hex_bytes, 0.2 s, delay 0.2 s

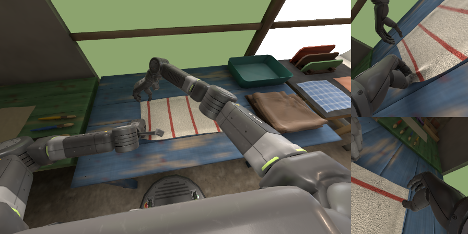R -171 509 459, -1 100 0, -100 -1 -7, 39, tips 15 20 125, 21 74 125, 4 74 125, -13 74 121, -28 77 109. L -147 532 254, 0 100 0, 14 0 -99, 0, tips 16 -46 121, 17 -61 125, 4 -55 124, -12 -53 122, -28 -55 109. Base. Head -8 52. Camera 1334, 1 83 56, 100 -1 0

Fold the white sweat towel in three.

80C7EF8687E77FF7D6972800800800800800800800800800800800800800800800800800800800800800FFF800800800800800800800800800800800800800800800800800800800800
